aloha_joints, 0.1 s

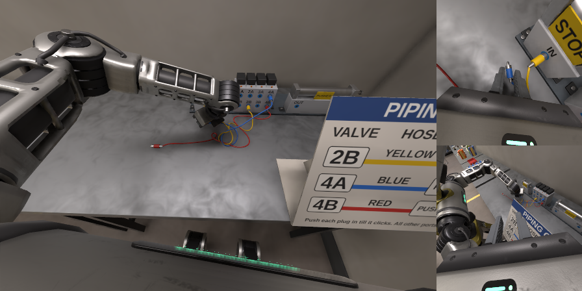R joints 31 69 41 108 -42 109 -14, 255 -335 402, 30 83 -47, 94 -34 0, 28. L joints 89 17 -110 91 -119 92 130, 507 125 17, 37 44 -82, 77 -64 0, 20. Torso joints 392. Base. Head 8 53. Camera 113 10 407, 59 8 -80, 14 -99 0
[1.556, 0.288, -1.911, 1.588, -2.081, 1.609, 2.263, 0.18, 0.539, 1.203, 0.718, 1.876, -0.727, 1.901, -0.243, 0.26, 0.392, 0.000, 0.000, 0.000, 0.142, 0.931]

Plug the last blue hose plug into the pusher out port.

[1.556, 0.288, -1.911, 1.587, -2.080, 1.609, 2.262, 0.00, 0.539, 1.203, 0.717, 1.876, -0.727, 1.901, -0.244, 0.26, 0.392, 0.000, 0.000, 0.000, 0.141, 0.930]
